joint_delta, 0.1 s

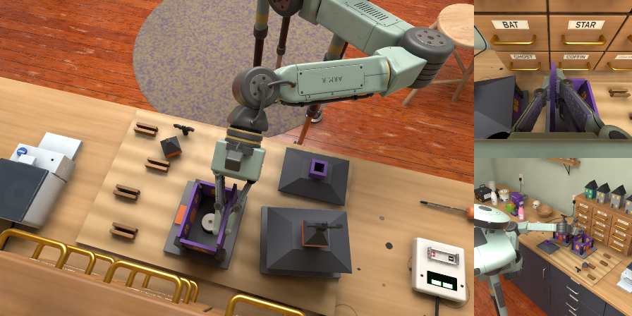R joints -74 97 77 118 131 71 -67, 831 159 157, 83 23 -51, 27 -96 0, 5. Torso joints 613. Base. Camera 920 242 713, -35 -21 -91, -51 86 -1

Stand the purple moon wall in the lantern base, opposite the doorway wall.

R500497503501504499499495 B500500500
